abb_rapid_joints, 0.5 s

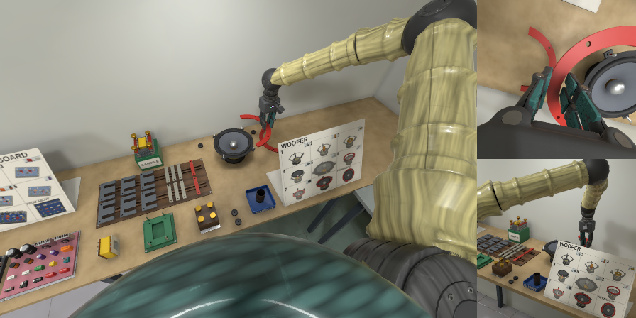R joints 114 45 35 91 -71 -54 31, 786 -402 171, 0 -1 -100, -2 100 -1, 26. Torso joints 786. Base. Head -19 52. Camera 121 -25 847, 58 -20 -79, -33 -94 0
MoveAbsJ [113.5,45.1,35.0,91.2,-71.1,-53.6,30.6], vmax, fine, tool0;
g_MoveTo 26.2;
Set_torso [786.1];
Set_base [0.0,0.0,0.0];
Set_head [-19.2,52.0];

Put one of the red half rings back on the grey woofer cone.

MoveAbsJ [113.0,44.1,34.9,91.8,-71.1,-52.7,31.9], vmax, fine, tool0;
g_MoveTo 16.5;
